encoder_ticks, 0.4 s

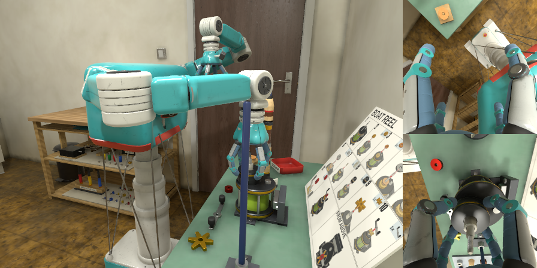R joints 76 62 -63 100 -90 92 -76, 485 -272 118, -1 -1 -100, 63 -78 0, 58, tips 0 -35 123, 36 0 123, 0 37 123, -36 0 123. L joints 108 44 -54 121 -59 101 17, 275 84 307, 0 0 -100, 0 -100 0, 126, tips 0 73 123, 73 0 123, 0 -73 123, -73 0 123. Torso joints 344. Base. Camera 560 -841 372, -33 91 -27, 94 33 -2
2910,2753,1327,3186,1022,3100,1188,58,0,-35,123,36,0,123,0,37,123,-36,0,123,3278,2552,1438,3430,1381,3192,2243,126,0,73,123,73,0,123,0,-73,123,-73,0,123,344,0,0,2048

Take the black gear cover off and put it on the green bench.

2912,2755,1329,3186,1025,3102,1187,37,0,-13,116,6,0,112,0,7,113,-7,0,112,3278,2552,1438,3430,1381,3192,2243,126,0,73,123,73,0,123,0,-73,123,-73,0,123,344,0,0,2048
